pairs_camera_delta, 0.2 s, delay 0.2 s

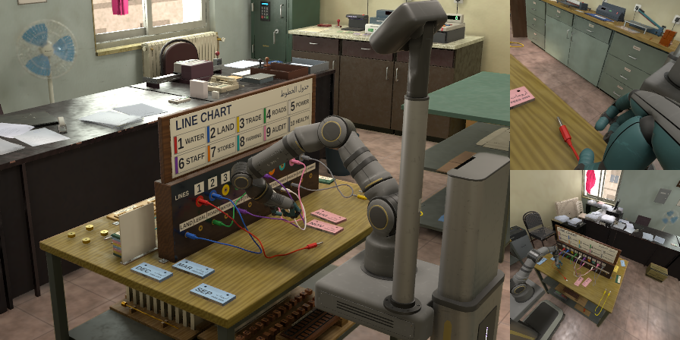R 96 143 2123, 16 67 73, 95 10 -30, 15, tips 14 20 91, 14 59 91, 6 36 62. Base. Camera 942, -1 -95 -32

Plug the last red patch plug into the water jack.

position x=+42 y=+46 z=+27 rotation rx=+0.2 ry=+16.1 rz=+5.3 grip=+1 thumb thumb_x=+0 thumb_y=+0 thumb_z=+0 index index_x=+0 index_y=+1 index_z=+0 middle middle_x=+0 middle_y=+1 middle_z=+0 | base forward=+0 left=+0 turn_left=+0.0
